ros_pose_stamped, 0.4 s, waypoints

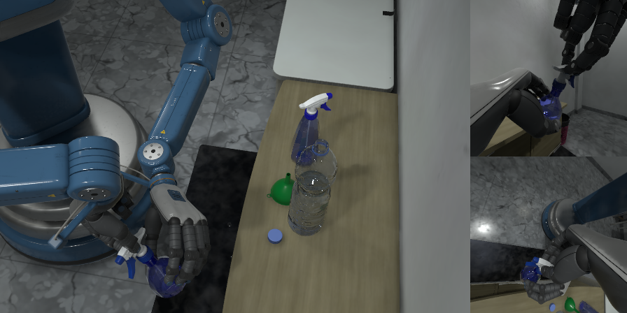R 703 -46 242, 34 27 -90, -88 -25 -41, 11, tips 21 51 176, 33 82 177, 9 85 179, -14 57 91, -30 56 82. L 741 -3 126, 63 -59 -50, -74 -27 -61, 66, tips 21 -22 177, 30 -107 178, 6 -111 178, -18 -106 173, -39 -106 155. Camera 1229 -154 1151, -51 35 -79, 57 82 0
right_pose: {position: {x: 0.7035, y: -0.0462, z: 0.2422}, orientation: {x: -0.789, y: 0.571, z: -0.060, w: 0.217}}
right_gripper: {position: 0.0114}
right_thumb: {thumb_x: 0.0206, thumb_y: 0.0507, thumb_z: 0.1762}
right_index: {index_x: 0.0327, index_y: 0.0818, index_z: 0.1773}
right_middle: {middle_x: 0.0087, middle_y: 0.0851, middle_z: 0.1788}
right_ring: {ring_x: -0.0138, ring_y: 0.0574, ring_z: 0.0914}
right_little: {little_x: -0.0300, little_y: 0.0559, little_z: 0.0823}
left_pose: {position: {x: 0.7408, y: -0.0031, z: 0.1262}, orientation: {x: -0.623, y: 0.603, z: -0.498, w: 0.009}}
left_gripper: {position: 0.0659}
left_thumb: {thumb_x: 0.0213, thumb_y: -0.0219, thumb_z: 0.1767}
left_index: {index_x: 0.0300, index_y: -0.1075, index_z: 0.1783}
left_middle: {middle_x: 0.0056, middle_y: -0.1108, middle_z: 0.1785}
left_ring: {ring_x: -0.0177, ring_y: -0.1055, ring_z: 0.1729}
left_little: {little_x: -0.0387, little_y: -0.1056, little_z: 0.1551}

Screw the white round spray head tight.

right_pose: {position: {x: 0.6999, y: -0.0458, z: 0.2402}, orientation: {x: -0.493, y: 0.840, z: 0.040, w: 0.224}}
right_gripper: {position: 0.0000}
right_thumb: {thumb_x: 0.0260, thumb_y: 0.0857, thumb_z: 0.1612}
right_index: {index_x: 0.0307, index_y: 0.0665, index_z: 0.1713}
right_middle: {middle_x: 0.0077, middle_y: 0.0631, middle_z: 0.1678}
right_ring: {ring_x: -0.0137, ring_y: 0.0575, ring_z: 0.0850}
right_little: {little_x: -0.0292, little_y: 0.0572, little_z: 0.0768}
left_pose: {position: {x: 0.7405, y: -0.0030, z: 0.1268}, orientation: {x: -0.622, y: 0.604, z: -0.498, w: 0.012}}
left_gripper: {position: 0.0511}
left_thumb: {thumb_x: 0.0225, thumb_y: -0.0628, thumb_z: 0.1677}
left_index: {index_x: 0.0291, index_y: -0.0866, index_z: 0.1743}
left_middle: {middle_x: 0.0064, middle_y: -0.0976, middle_z: 0.1753}
left_ring: {ring_x: -0.0169, ring_y: -0.0996, ring_z: 0.1719}
left_little: {little_x: -0.0388, little_y: -0.1062, little_z: 0.1551}
